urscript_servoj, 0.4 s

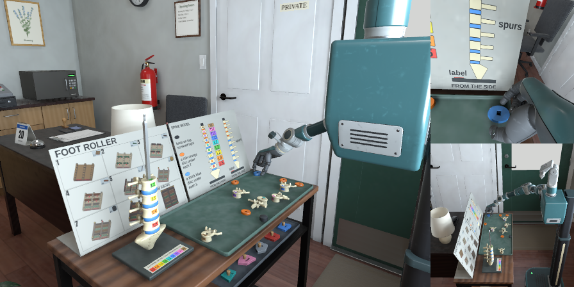R joints 39 61 -63 56 114 -22 -4, 593 -467 24, 17 41 -90, 93 -37 1, 27, tips 15 18 125, 15 76 125, 6 43 74, -10 40 66, -21 39 59. Torso joints 742. Base. Camera -90 682 522, 61 -75 -27, -78 -63 -1
servoj([0.6884, 1.0655, -1.1018, 0.9768, 1.9919, -0.3786, -0.0732])
rq_move(184)
set_thumb([0.015, 0.018, 0.125])
set_index([0.015, 0.076, 0.125])
set_middle([0.006, 0.043, 0.074])
set_ring([-0.010, 0.040, 0.066])
set_little([-0.021, 0.039, 0.059])
set_torso([0.742])
set_base([0.000, 0.000, 0.0000])

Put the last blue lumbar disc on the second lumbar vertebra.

servoj([0.6879, 1.0604, -1.1000, 0.9706, 1.9923, -0.3783, -0.0773])
rq_move(197)
set_thumb([0.015, 0.024, 0.125])
set_index([0.015, 0.071, 0.125])
set_middle([0.006, 0.044, 0.074])
set_base([0.000, 0.000, 0.0001])
